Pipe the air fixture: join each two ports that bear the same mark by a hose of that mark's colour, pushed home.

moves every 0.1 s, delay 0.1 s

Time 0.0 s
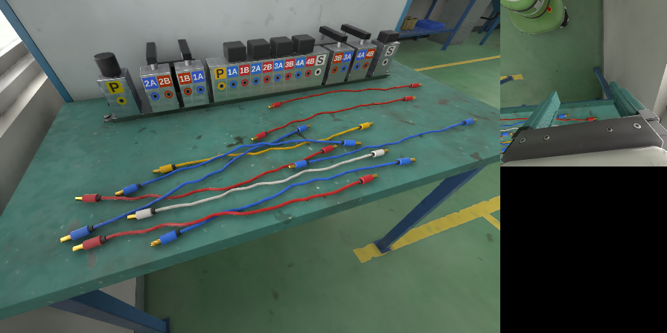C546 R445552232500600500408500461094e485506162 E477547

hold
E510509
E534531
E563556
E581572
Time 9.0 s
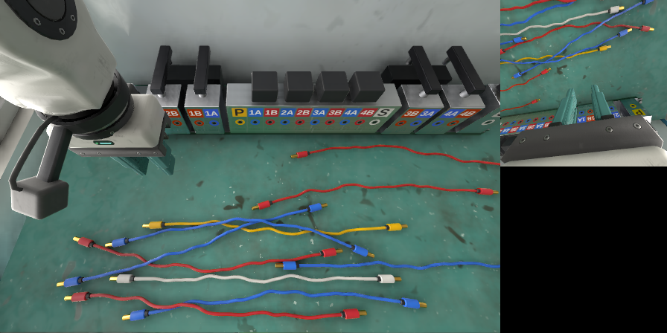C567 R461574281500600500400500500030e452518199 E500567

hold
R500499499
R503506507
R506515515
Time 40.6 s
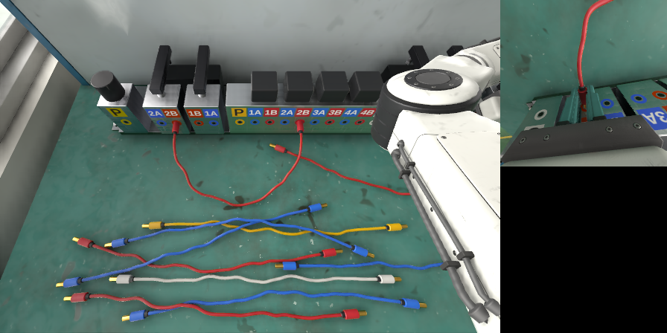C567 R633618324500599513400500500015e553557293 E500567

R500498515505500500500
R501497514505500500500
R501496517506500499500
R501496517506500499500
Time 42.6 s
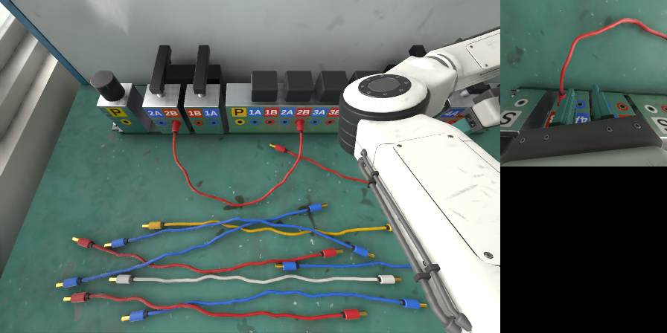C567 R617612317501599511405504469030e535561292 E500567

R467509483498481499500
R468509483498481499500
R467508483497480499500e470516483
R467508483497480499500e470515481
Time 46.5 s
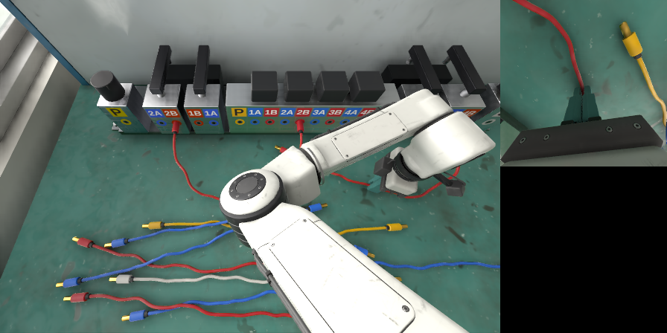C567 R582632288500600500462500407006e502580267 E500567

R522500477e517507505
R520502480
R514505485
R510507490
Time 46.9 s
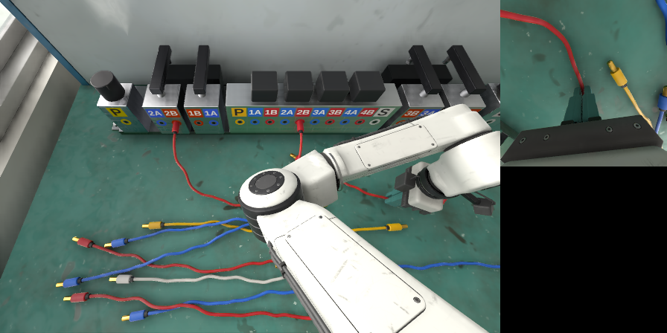C567 R589632280500600500462500407006e508583268 E500567

R505506494500500500518
R502503498
hold
R500500500
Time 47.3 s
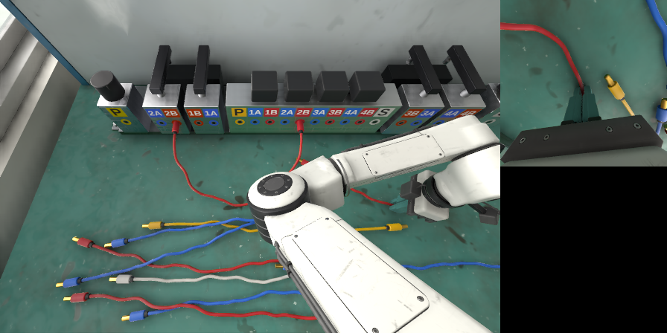C567 R591634278500600500462500407006e509584267 E500567

hold
hold
hold
hold
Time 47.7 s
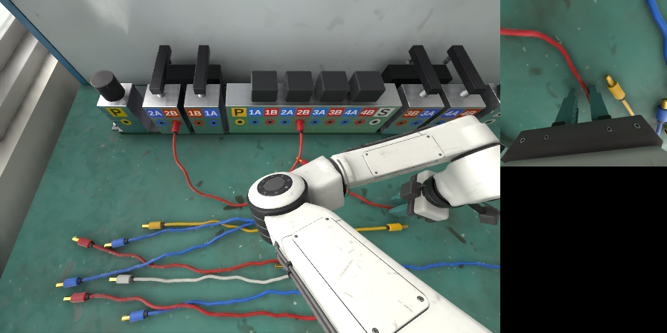C567 R591635278500600500462500407024e509584267 E500567

R500495500
R500486500
R500480500500500500506
R500479500
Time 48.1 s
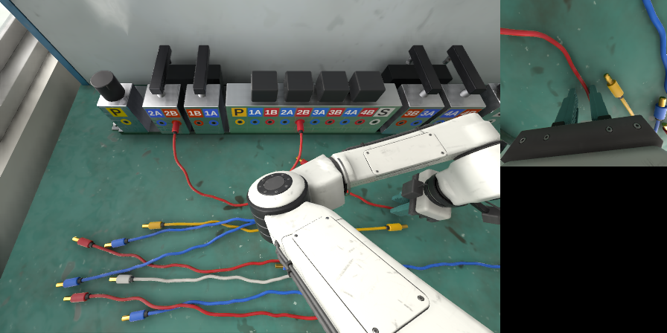C567 R591631278500600500462500407024e509583269 E500567

R500484500e501493507
hold
hold
hold
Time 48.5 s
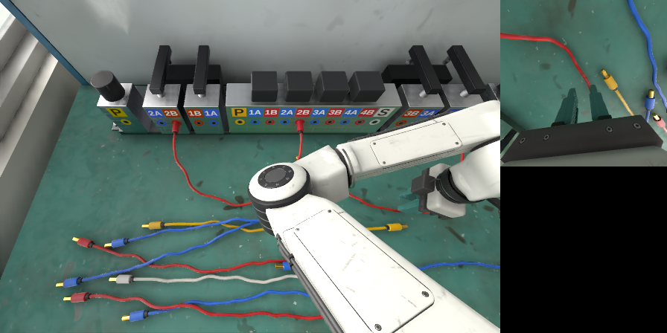C567 R591626278500600500462500407030e510582270 E500567

hold
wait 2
R500486500e500491509
R497472501e497477519
R485467509501502502500e487463522
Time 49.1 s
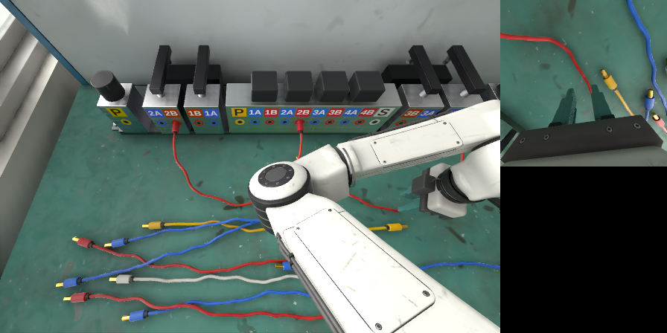C567 R591622278500600500462500407030e509577274 E500567

R471471517502503503500e475456516
R460483524503503504500e467464503
R453495527503504505500e463475491
R451501529503505506500e465480486
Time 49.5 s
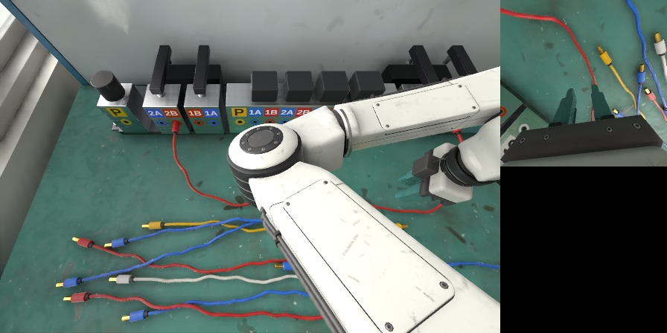C567 R578613286496600504458501409030e497562276 E500567

R450502529503505506500e467480485
R450502529503504506500e471480485
R450501529503504506500e472481484
R451500528503504506500e476482484
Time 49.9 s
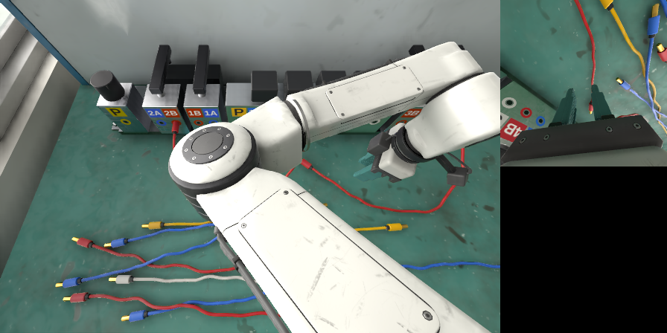C567 R557613298487599508452501412030e483554269 E500567

R453501527503504506500e479484485
R463505522502503505500e485488489
R474508515501502504500
R487505508501501502500
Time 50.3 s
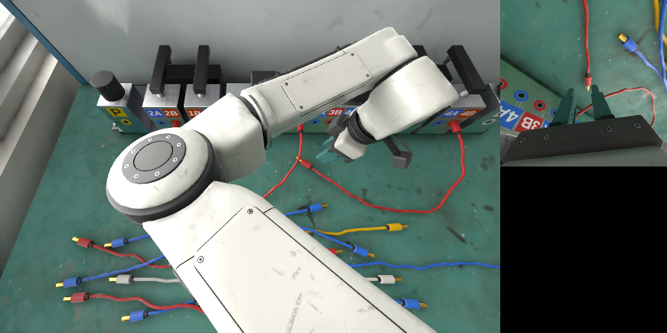C567 R539615309481597512448500415030e477549265 E500567

R495501503
hold
hold
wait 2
R501500500
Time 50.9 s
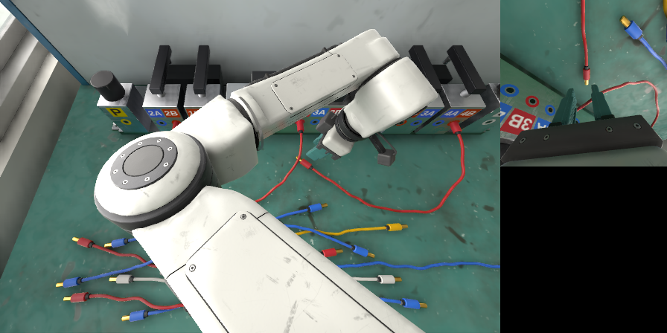C567 R537616310480597513447500415030e476549264 E500567

R502500500
hold
hold
hold
R499507498500503500500
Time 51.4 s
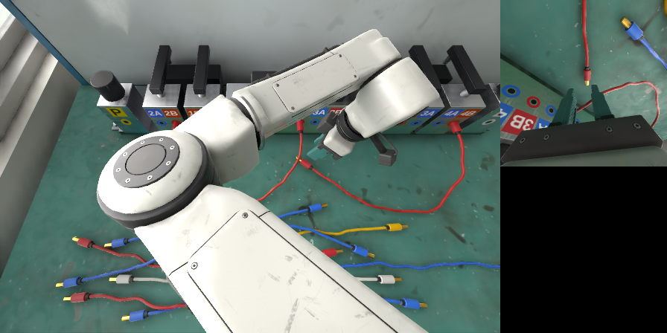C567 R537616310480597513447500415030e477549264 E500567

R498516497500506500500
R496523495500508500500
R496525495500509500500
R497525496500508500500e498507494
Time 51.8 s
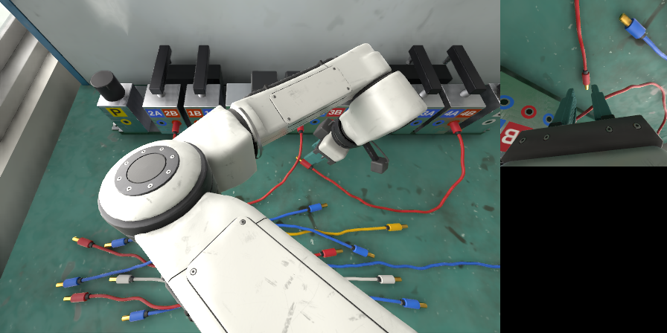C567 R536623309481597515440500420030e475553261 E500567

R498523497500505500500
R499519498500503500500
R500514499
hold
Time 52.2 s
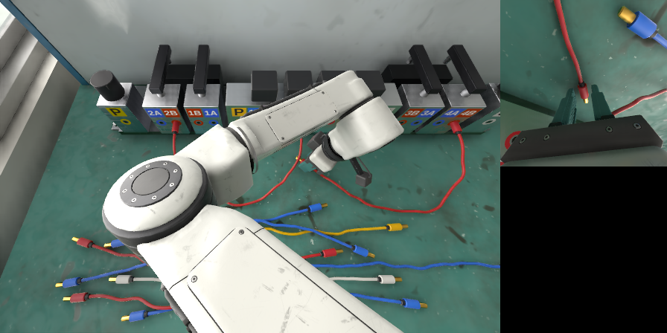C567 R536632308482597516434500425030e476556260 E500567

R500502500
hold
R500500500500500500470
hold
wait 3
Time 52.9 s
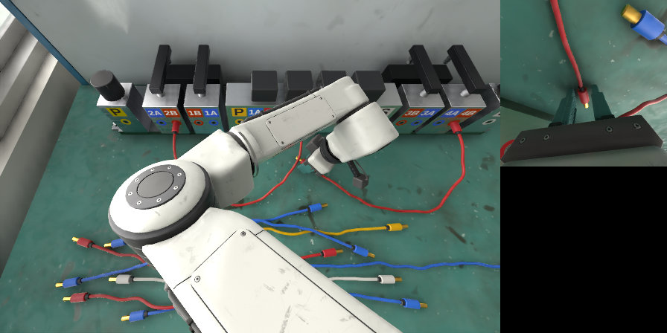C567 R536633308482597516434500425030e476556260 E500567

hold
hold
hold
R501492500
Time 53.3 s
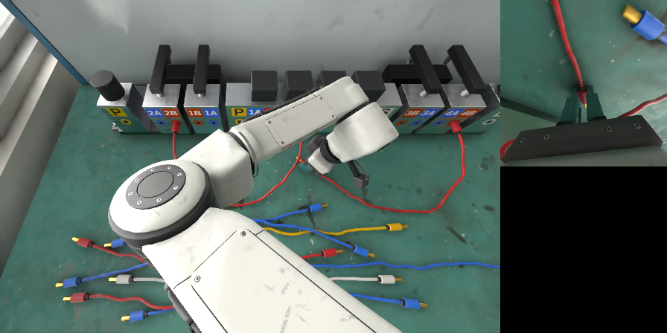C567 R536633308482597516434500425015e476556260 E500567

R503479501500502500500
R509473502499506500500e499483509
R517476504499512499500e504483514
R524482505499517499500
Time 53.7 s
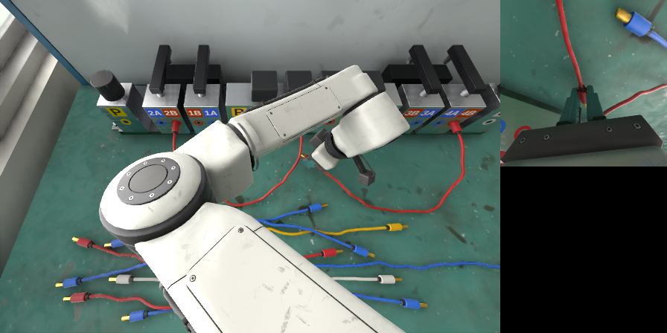C567 R538625308483597516430500429015e476551263 E500567

R526486506499519499500
R526487507499519499500
R526488506500519500500
R526489506500519500500
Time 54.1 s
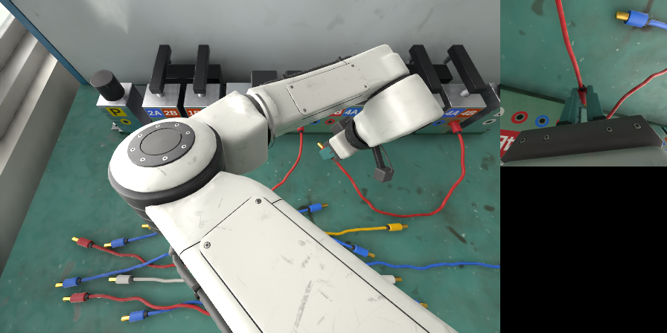C567 R549619311489598519413500450015e481547270 E500567

R526489506500519499500e514489516
R526488506500518499500
R526488506501518500500
R526491508502518500500
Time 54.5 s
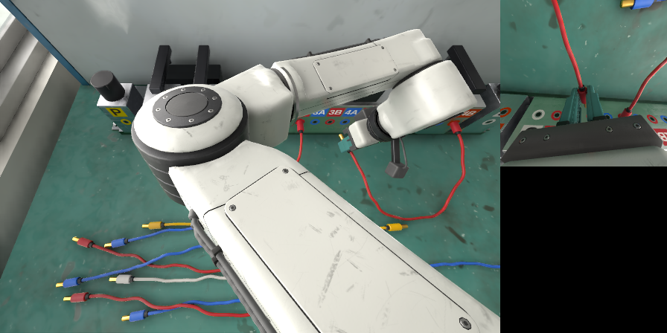C567 R560615313495598522403500475015e486543276 E500567

R525494510502518500500
R520502512501515500500
R512511514501509500500e512502508
R505514512
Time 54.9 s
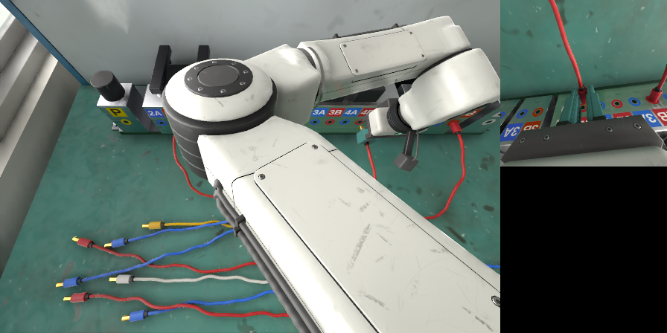C567 R569614318500597524400500499015e492543281 E500567

R501507506500501500500
hold
hold
hold
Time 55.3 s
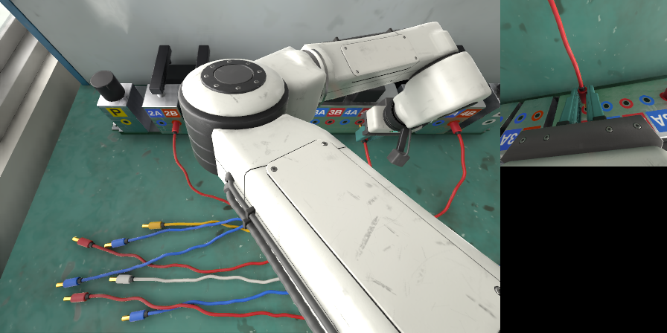C567 R570617320500597524400500500015e493543281 E500567

R500500500
hold
R501500502
R501499505
R501499507
R500499509
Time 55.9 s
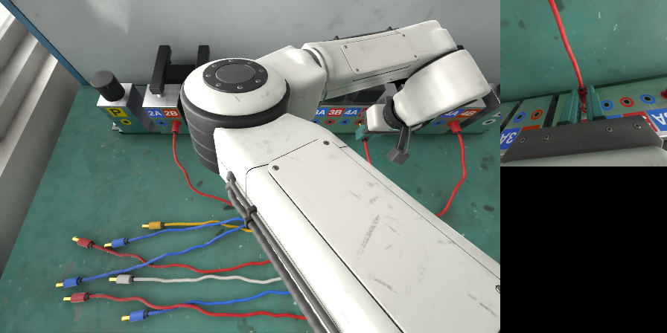C567 R570617322500597524400500500015e493543282 E500567

R500500509
R500500509
R500498510502500500500
R500498513504500500500
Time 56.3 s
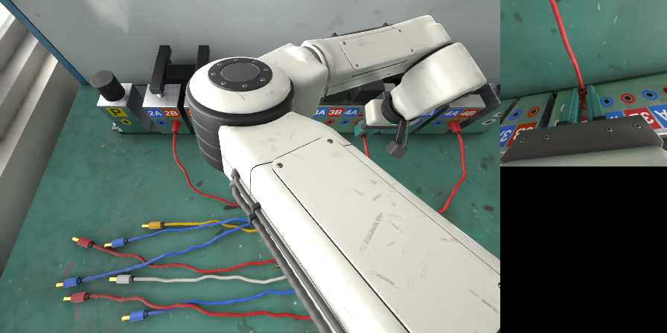C567 R570617325500597523400500500015e494544282 E500567

R500497516505500500500
R500496515506500500500
R500496517
R500496516506500499500
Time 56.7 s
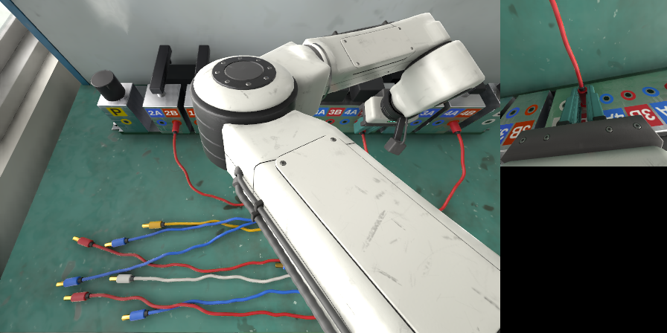C567 R570617327499597524400499500015e495544283 E500567

hold
R500495512506500499500
hold
R500496511
R500497506503500499500e499497500
R500498501500500499512e499497500
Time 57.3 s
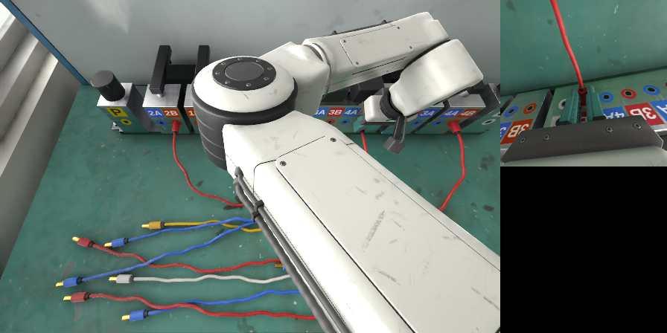C567 R570617328500597525400500500015e495544283 E500567

R501498500500500500500
hold
hold
hold
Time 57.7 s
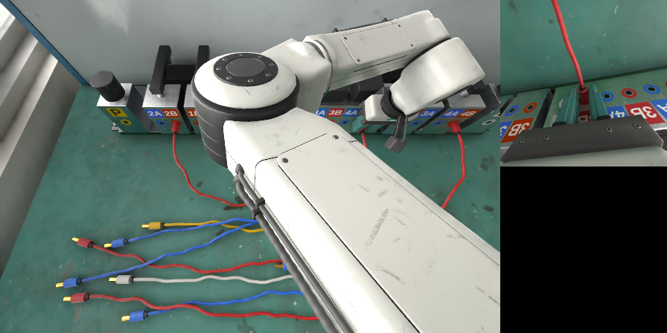C567 R570617328500597524400500500027e495543283 E500567

hold
R499498499500500500503
R498487496
R494477492499498499500
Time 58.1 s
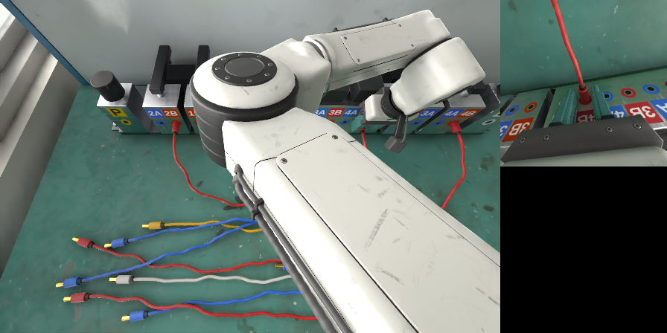C567 R570615327500597524400500500030e494542283 E500567

R479479485498493499500
R463489480498488498500e468492477
R453498478497485498500
R451502477496484497500
